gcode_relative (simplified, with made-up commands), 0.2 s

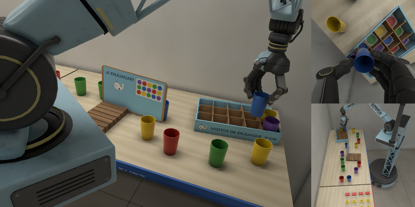R 864 21 194, 0 0 -100, 9 100 0, 51, tips 0 -36 176, 30 30 177, 0 39 179, -30 30 178. Base. Camera 47 -386 584, 53 70 -49, 82 -58 5

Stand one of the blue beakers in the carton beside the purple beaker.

G91 G1 X-0.8 Y-3.0 Z-16.3 A1.1 B-0.2 C-0.5 S36.7
